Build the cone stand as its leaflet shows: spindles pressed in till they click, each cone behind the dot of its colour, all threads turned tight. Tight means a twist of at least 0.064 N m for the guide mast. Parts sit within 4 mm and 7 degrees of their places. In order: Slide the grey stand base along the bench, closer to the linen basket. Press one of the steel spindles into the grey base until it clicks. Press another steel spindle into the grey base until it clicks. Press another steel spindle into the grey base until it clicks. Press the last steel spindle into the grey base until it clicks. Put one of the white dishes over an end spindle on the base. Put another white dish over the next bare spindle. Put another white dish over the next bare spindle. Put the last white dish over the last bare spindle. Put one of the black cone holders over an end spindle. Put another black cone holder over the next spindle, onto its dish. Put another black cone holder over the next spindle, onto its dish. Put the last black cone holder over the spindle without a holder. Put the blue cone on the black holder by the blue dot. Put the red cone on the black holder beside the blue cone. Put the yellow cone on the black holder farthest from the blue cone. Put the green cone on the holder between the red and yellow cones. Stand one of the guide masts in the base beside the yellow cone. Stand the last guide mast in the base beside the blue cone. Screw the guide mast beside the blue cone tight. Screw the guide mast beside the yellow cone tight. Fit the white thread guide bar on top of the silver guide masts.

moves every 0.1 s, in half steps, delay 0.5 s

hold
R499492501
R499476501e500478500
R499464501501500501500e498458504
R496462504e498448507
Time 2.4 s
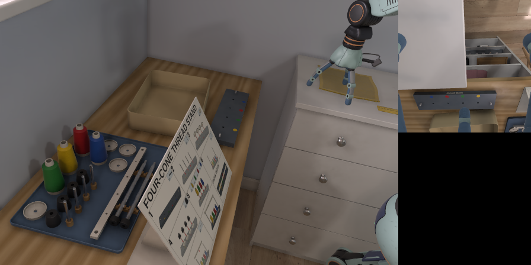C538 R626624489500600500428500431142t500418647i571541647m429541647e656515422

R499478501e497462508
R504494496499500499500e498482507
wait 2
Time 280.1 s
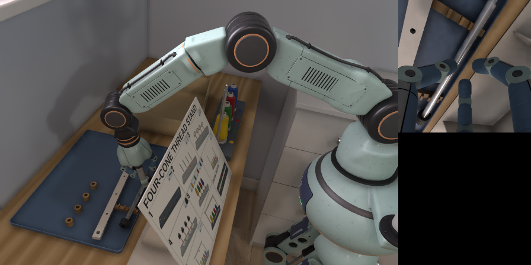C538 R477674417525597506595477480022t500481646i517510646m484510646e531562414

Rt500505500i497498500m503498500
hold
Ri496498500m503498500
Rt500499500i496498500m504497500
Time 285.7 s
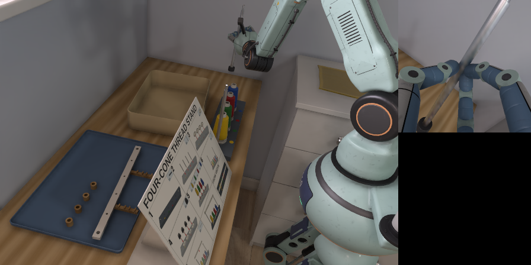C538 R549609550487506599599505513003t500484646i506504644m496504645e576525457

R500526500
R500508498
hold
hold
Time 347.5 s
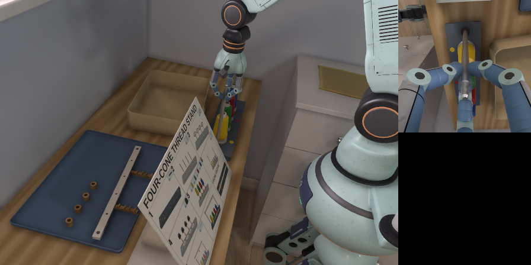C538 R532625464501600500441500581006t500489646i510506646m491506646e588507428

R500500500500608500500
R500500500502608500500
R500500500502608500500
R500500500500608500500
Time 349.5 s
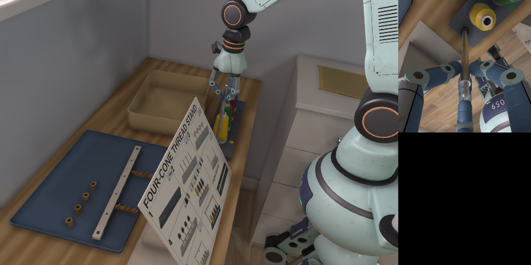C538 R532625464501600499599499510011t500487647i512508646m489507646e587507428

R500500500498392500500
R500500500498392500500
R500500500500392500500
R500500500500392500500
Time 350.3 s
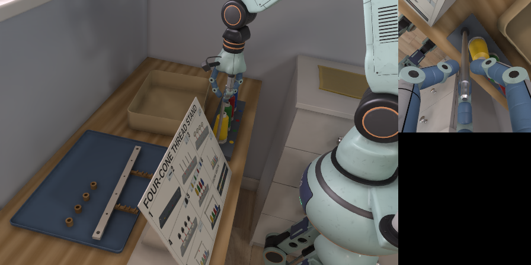C538 R532625464501600500483501598017t500483647i514508646m486509646e587507428

R500500500500390500500
R500500500500390500500
R500500500500392500500
R500500500500392500500
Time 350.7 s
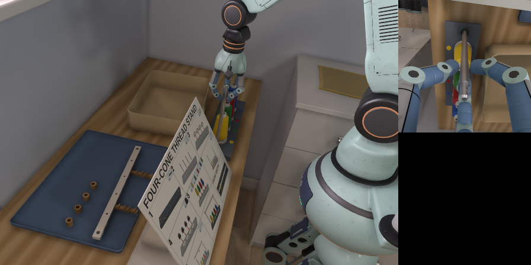C538 R532625464501600500416501554017t500483647i514508646m486509646e588507428

R500500500500392500500
R500500500500392500500
R500500500500390500500
R500500500502392500500
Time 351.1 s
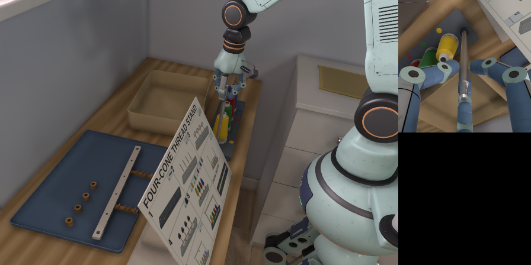C538 R532625464500600500403500475017t500483647i514508646m486509646e588507428

R500500500502392500500
R500500500500392500500t500505500i496498500m504498500
R500500500500392500500
R500500500500400500500t500505500m504497500
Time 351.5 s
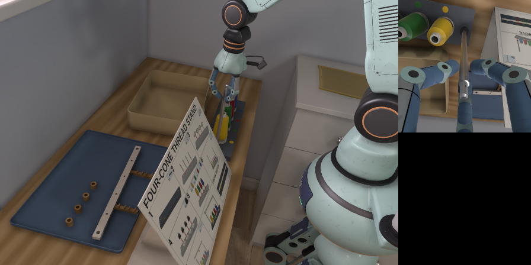C538 R532625464500600499453500412017t500483647i514508646m486509646e588507428

R500500500500438500500t500501500i496498500m504497500
R500500500500488500500i500499500m504497500
R500500500500544500500t500503499i498498499m502499499
R500500500500586500500t500508497i493496496m506497496
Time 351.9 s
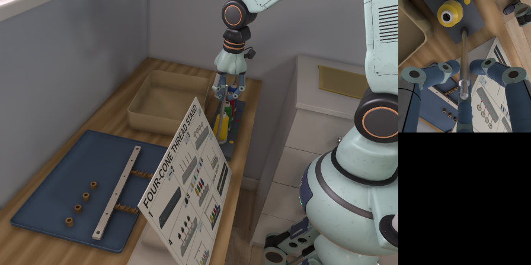C538 R532625464500600500532500405014t500486647i513507646m487508647e588507428

R500500500500604500500t500511495i488494493m510494493
R500500500500608500500t500511494i487494492m511492492
R500500500500608500500
R500500500500610500500m510492493
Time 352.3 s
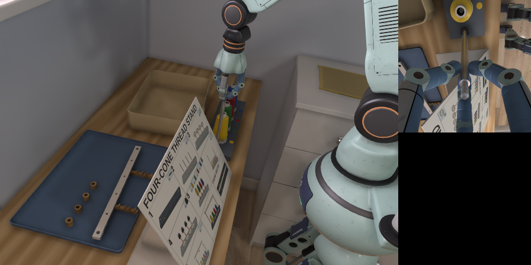C538 R532625464500600500559500419009t500487647i512506647m490506647e588507428

R500500500500608500500
R500500500500606500500t500510495
R500498498500610500500
R500498498500610500500
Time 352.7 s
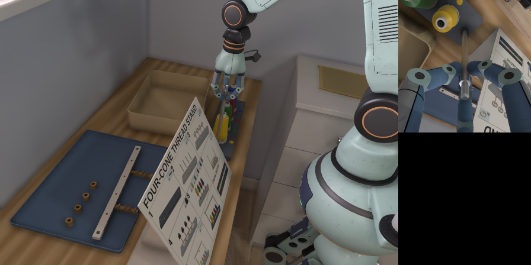C538 R532625464500600500485500401006t500489647i511506646m491506646e588507428

R500500500500608500500
R500500500500608500500
R500498500500608500500
R500500500500608500500
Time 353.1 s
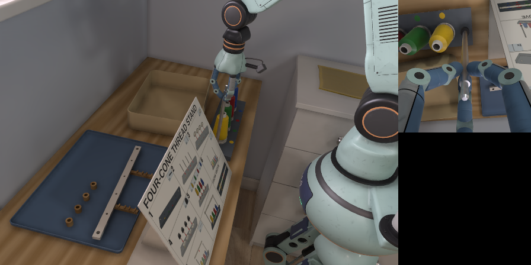C538 R532625464501600500417501444006t500489646i510506646m491506646e588507428

R500500498500608502500
R500498498500608502500
R500500500500608500500
R500500500500608500500
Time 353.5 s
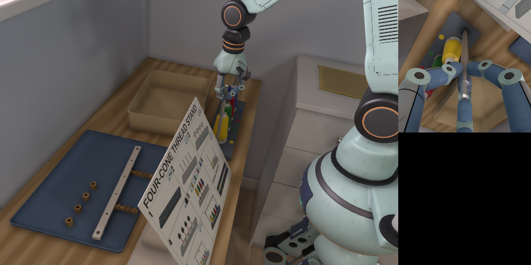C538 R532626464501600500403501522006t500489646i510506646m490506646e587507428

R500498500500608500500
R500500500500608500500
R500500500500608502500
R500498500500608502500
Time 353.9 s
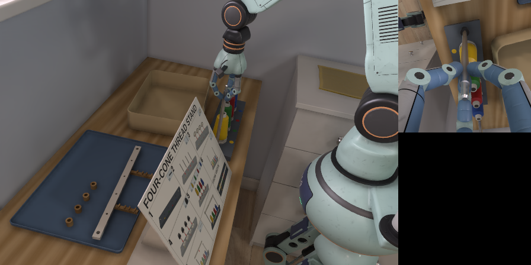C538 R532626464501600500450500587006t500489646i510506646m490506646e587507428

R500500500500608500500
R500500500500608500500
R500498500500610500500
R500500500500610500500
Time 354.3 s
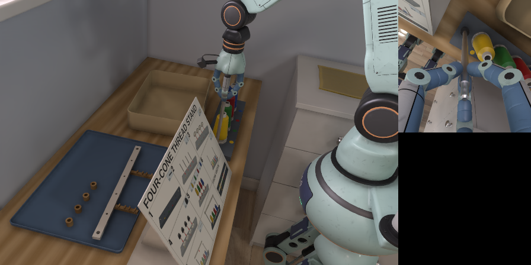C538 R532626464501600500529500596006t500489646i510506646m490506646e587507428

R500500500500608500500
R500500500500600500500i490494494
R500500500500564498500
hold
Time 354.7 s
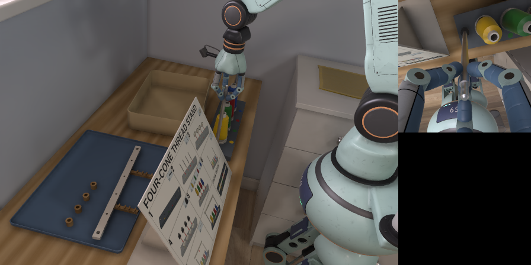C538 R532626464500600499590500544006t500489646i510506646m490506646e587507428

hold
hold
R500498500500502500500t500505498i495497498m506496497
R500498500500494500500t500501500i499500500m501500500
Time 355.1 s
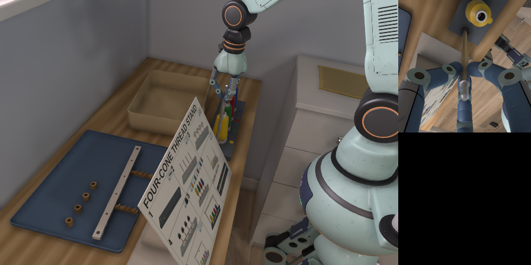C538 R532626464500600499595500470006t500489646i510506646m490506646e588507428

R500500500500456500500t500498500i502501500m498501500
R500500500500414500500t500496500i503502500m496502500
R500500500500396500500i503501499
R500500500500392500500
R500500500500390500500t500498500i501500500
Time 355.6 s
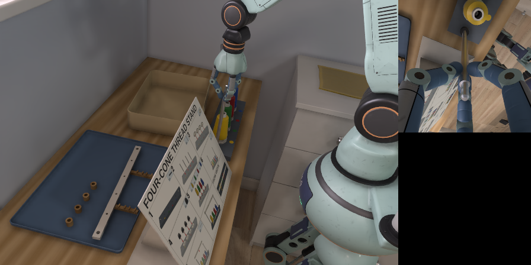C538 R532626464501600499594499465007t500489647i510506646m490506646e587507428

R500500500500390500500i501500501
R500500500500392500500
R500500500498392500500m499501500
R500500500498394500500
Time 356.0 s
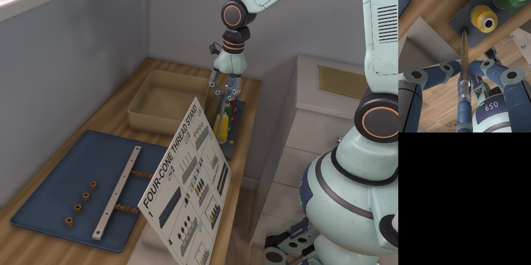C538 R532626464501600499598499518013t500485647i513508646m487507646e587507428

R500500500500392500500
R500500500500390500500
R500500500500390500500
R500500500500392500500
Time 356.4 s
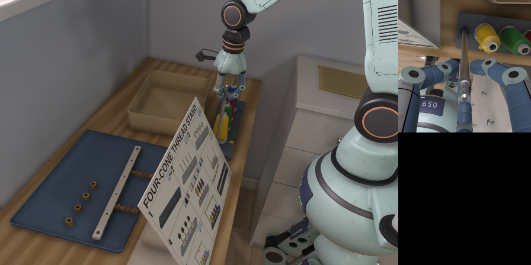C538 R532626464501600500552499585016t500483647i514508647m486508646e587507428

R500500500500392500500
R500500500500392500500
R500500500500392500500
R500500500500392500500
